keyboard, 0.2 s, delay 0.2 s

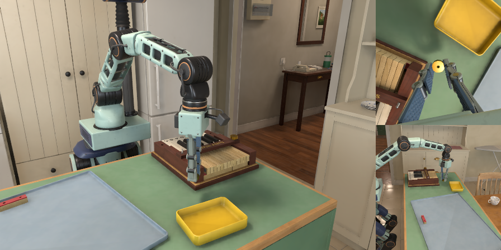R 16 382 719, 0 100 1, -27 1 -96, 25. Base. Camera 472, 0 32 95, 100 0 0

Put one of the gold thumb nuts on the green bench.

> f21 e9 x8
